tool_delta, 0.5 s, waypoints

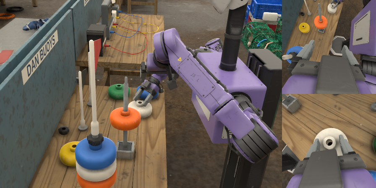R 28 951 1631, -55 65 -53, -69 0 72, 66. L 74 481 988, -5 78 63, 100 0 9, 94. Base. Camera 1027, 2 48 87, 100 -3 0

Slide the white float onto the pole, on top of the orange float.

R498500505500500500460 L500500500 B500500500
